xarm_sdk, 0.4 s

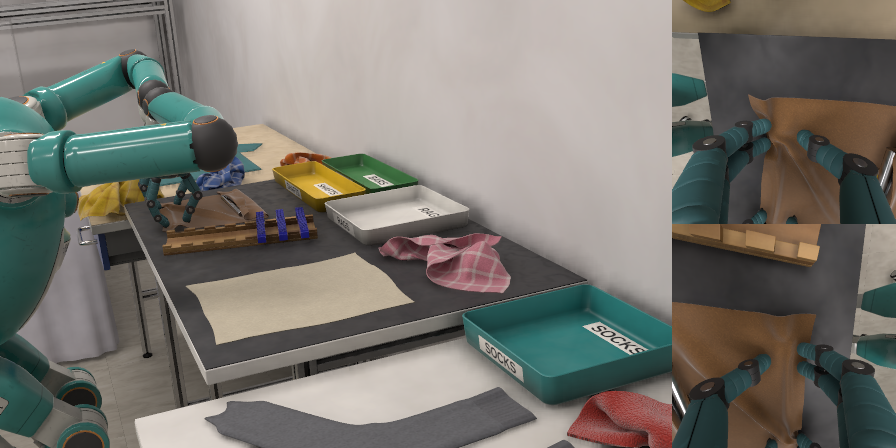R 363 -63 17, -2 1 -100, -100 3 2, 28, tips 0 -23 145, 12 22 147, -12 22 147. L 371 80 17, -3 0 -100, 100 -3 -3, 28, tips 0 23 145, 12 -22 146, -12 -22 146. Base. Camera 115 -1749 498, 32 90 -30, 93 -36 -8
right.set_servo_cartesian([363.4, -63.1, 17.3, 178.7, 0.3, -91.9])
right.set_gripper_position(188)
right.move_thumb(0.0, -22.9, 145.1)
right.move_index(11.5, 22.3, 146.8)
right.move_middle(-11.5, 21.9, 146.8)
left.set_servo_cartesian([371.0, 79.7, 17.3, -178.5, -0.2, 88.4])
left.set_gripper_position(186)
left.move_thumb(0.0, 22.8, 145.4)
left.move_index(11.5, -21.8, 146.3)
left.move_middle(-11.5, -22.1, 146.2)
base.move(0.0, 0.0, 0.0)

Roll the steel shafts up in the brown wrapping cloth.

right.set_servo_cartesian([363.3, -63.2, 14.4, 178.4, 0.3, -91.9])
right.set_gripper_position(87)
right.move_thumb(0.0, -15.9, 145.5)
right.move_index(11.5, 12.9, 146.8)
right.move_middle(-11.5, 12.8, 146.9)
left.set_servo_cartesian([370.5, 79.9, 14.2, -178.1, -0.2, 88.4])
left.set_gripper_position(0)
left.move_thumb(0.0, 6.4, 139.8)
left.move_index(11.5, -8.2, 143.0)
left.move_middle(-11.5, -8.6, 143.1)
